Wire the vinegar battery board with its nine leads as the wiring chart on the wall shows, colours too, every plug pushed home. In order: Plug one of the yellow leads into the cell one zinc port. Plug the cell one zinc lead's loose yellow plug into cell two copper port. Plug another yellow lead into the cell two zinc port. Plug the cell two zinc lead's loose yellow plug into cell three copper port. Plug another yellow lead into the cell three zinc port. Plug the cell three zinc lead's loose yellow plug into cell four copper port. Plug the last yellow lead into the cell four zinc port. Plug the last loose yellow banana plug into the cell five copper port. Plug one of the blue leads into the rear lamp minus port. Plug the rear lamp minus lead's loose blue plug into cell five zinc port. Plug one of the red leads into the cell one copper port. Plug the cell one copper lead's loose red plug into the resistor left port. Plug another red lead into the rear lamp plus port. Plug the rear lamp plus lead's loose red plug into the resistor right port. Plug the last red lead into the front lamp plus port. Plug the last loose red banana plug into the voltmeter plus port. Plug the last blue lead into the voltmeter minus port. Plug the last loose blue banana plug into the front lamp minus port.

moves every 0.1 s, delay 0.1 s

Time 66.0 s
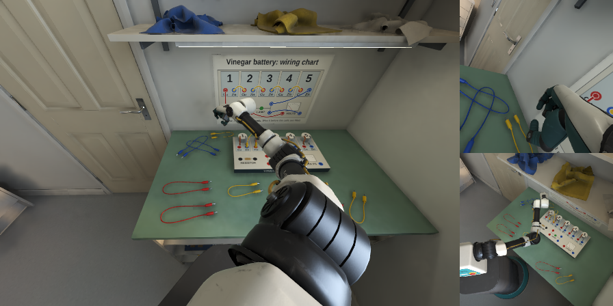C546 R487623433476594523436466569011t518528606i518566608m506543575r490540567l479539560e548596333 E450545

R502492508479525513500
R502492508480525513500
R502492508481523512500
R501493507483520510500
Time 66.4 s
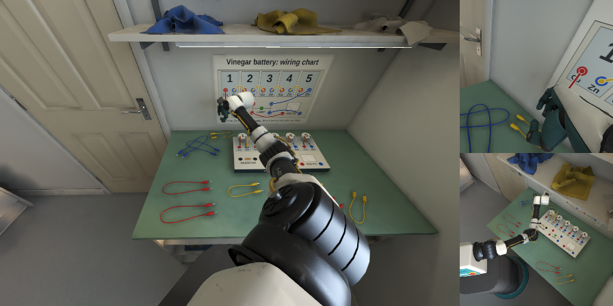C546 R487621437462593505471483594011t518528606i518566608m506543575r490540567l479539560e540595336 E450545

R501493505488515507500
R500494503493509504500
R500496501497504502500
hold
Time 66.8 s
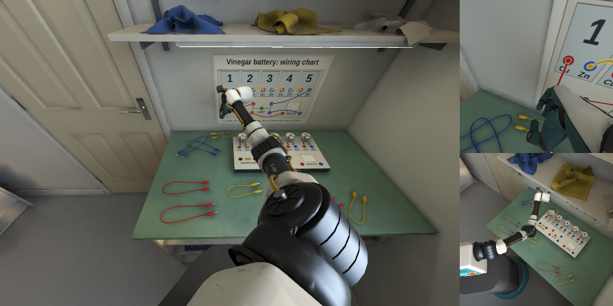C546 R487619440452588497494500600011t518528606i518566608m506543575r490540567l479539560e533592339 E450545

hold
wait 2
R501497498
R502497498
hold
